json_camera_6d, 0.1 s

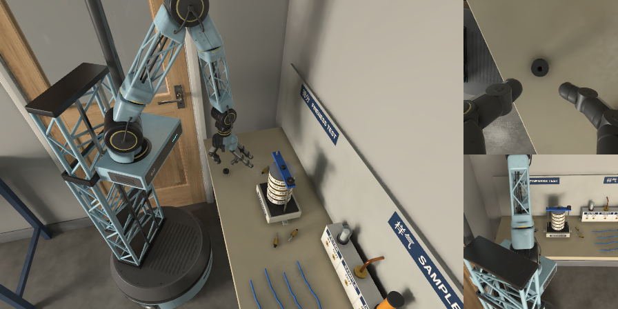R -29 30 1379, 2 71 71, 99 7 -9, 45, tips 0 -35 176, 30 118 163, 0 33 178, -30 123 159. Base. Camera 1093, -2 -70 -71
{"arm": {"position": [-0.029, 0.030, 1.379], "rotation": [0.107, -0.704, 0.702, 0.994, 0.065, -0.087], "gripper": 0.045, "thumb": [0.000, -0.035, 0.176], "index": [0.030, 0.118, 0.163], "middle": [0.000, 0.033, 0.178], "ring": [-0.030, 0.123, 0.159]}, "base": [0.000, 0.000, 0.000]}

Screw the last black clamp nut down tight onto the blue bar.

{"arm": {"position": [-0.031, 0.038, 1.389], "rotation": [0.060, -0.710, 0.702, 0.998, 0.027, -0.058], "gripper": 0.045, "thumb": [0.000, -0.036, 0.176], "index": [0.030, 0.123, 0.159], "middle": [0.000, 0.033, 0.178], "ring": [-0.030, 0.126, 0.156]}, "base": [0.000, 0.000, 0.000]}
